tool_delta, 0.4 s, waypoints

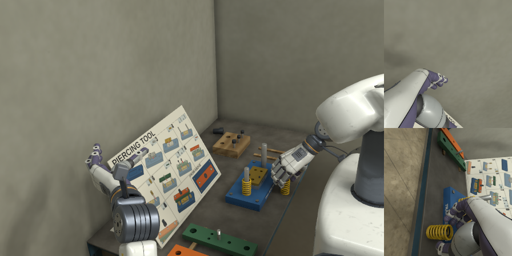R 275 761 1079, -20 92 33, -86 0 -52, 40, tips 15 19 125, 21 74 126, 4 74 126, -12 75 121, -27 76 109. L -194 436 772, 21 -13 97, 98 -2 -22, 96, tips 15 12 123, 21 -106 124, 4 -106 125, -13 -107 122, -28 -104 102. Base. Camera 1632, -3 45 89, 100 6 0

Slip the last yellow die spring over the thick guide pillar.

R500500500500500500484t500508500i500491500m500490500r500492500l500492500
